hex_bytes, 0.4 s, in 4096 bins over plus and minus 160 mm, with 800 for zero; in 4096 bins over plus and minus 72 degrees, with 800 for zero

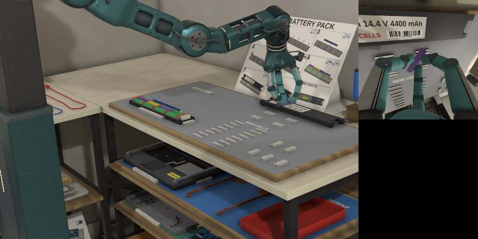R 286 519 1669, 14 94 -30, 6 -31 -95, 16, tips 0 -18 153, 13 7 152, -13 8 152. Base. Camera 594, -2 32 95, 100 6 0

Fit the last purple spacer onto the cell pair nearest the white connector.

80070679E7F08FB3FAFE4800800800800800800800800800800800800
